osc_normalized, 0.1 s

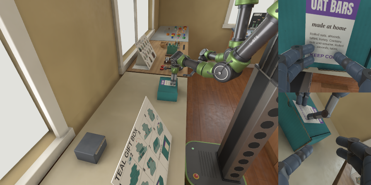R 325 -339 977, 89 38 -25, 41 -42 81, 40, tips 0 -29 146, 12 28 146, -12 28 147. L 407 -213 945, 3 0 -100, -1 -100 0, 33, tips 0 25 145, 12 -26 147, -12 -25 147. Base. Camera 460 843 1554, 17 -81 -57, -98 -19 -3

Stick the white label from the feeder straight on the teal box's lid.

[0.000, 0.000, 0.000, 0.000, 0.000, 0.000, 0.37, 0.000, 0.000, 0.000, 0.000, 0.000, 0.000, 0.000, 0.000, 0.000, 0.000, 0.000, 0.000, 0.000, 0.000, 0.000, 0.54, 0.000, -0.015, -0.004, 0.000, 0.000, 0.000, 0.000, 0.011, -0.005, 0.000, 0.000, 0.000]
